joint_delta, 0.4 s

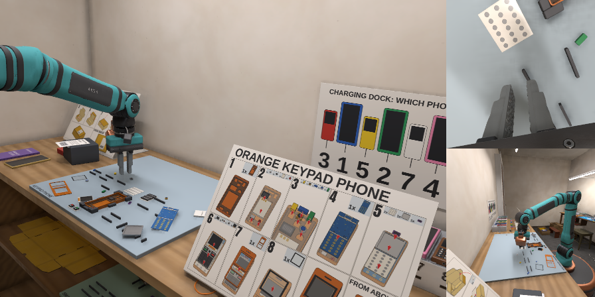R joints -17 0 110 0 70 -55, 615 171 64, 0 0 -100, -95 31 0, 16. Base. Camera -113 -776 496, 77 57 -28, 61 -79 5

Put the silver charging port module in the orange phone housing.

R491544462497491540500 B500500500
